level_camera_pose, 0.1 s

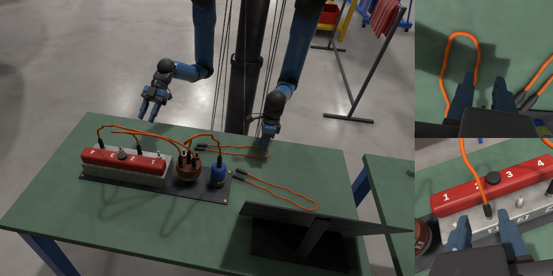R -218 711 842, -32 57 -75, -92 -1 38, 37. L 274 847 839, -6 99 -13, -14 -14 -98, 26. Base. Camera 930, 2 70 72, 100 -3 0
R446678461468557425408499538037 L568712460494599487486486402026 B500500500

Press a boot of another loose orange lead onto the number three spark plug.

R446678460
